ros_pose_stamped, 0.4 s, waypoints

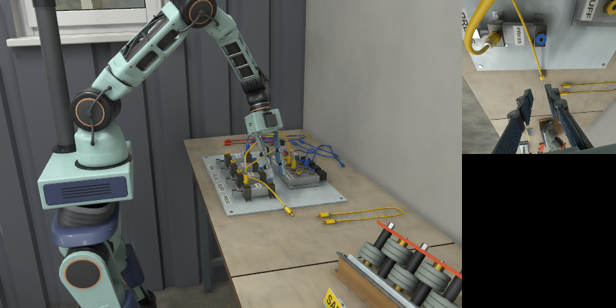R 522 17 976, 12 -44 -89, 96 28 -1, 28. Base. Camera 152 -1129 1454, 19 92 -33, 98 -21 -3
pose: {position: {x: 0.5218, y: 0.0175, z: 0.9759}, orientation: {x: 0.582, y: 0.779, z: -0.143, w: 0.183}}
gripper: {position: 0.0285}
base: {forward: 0.0000, left: 0.0000, turn_left: 0.000}

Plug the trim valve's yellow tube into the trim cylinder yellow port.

pose: {position: {x: 0.5237, y: 0.0152, z: 0.9509}, orientation: {x: 0.565, y: 0.777, z: -0.167, w: 0.222}}
